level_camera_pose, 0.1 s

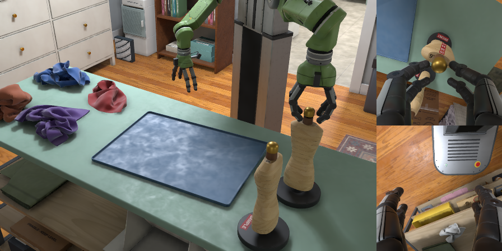R -28 904 1863, 0 100 0, 50 0 -86, 126, tips 18 -74 147, 18 74 147, -18 74 147, -18 -74 147. L 311 564 971, 0 100 1, 98 0 -22, 34, tips 18 25 147, 18 -25 147, -18 -25 147, -18 24 147. Base. Camera 1627, -1 52 85, 100 1 0
R493726716500600500550500414126t500500500i500500500m500500500r500500500 L578641493500600501598500478034t500500500i500500500m500500500r500500500 B500500500

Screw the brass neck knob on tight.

L580641493500600501596500527035m500501500
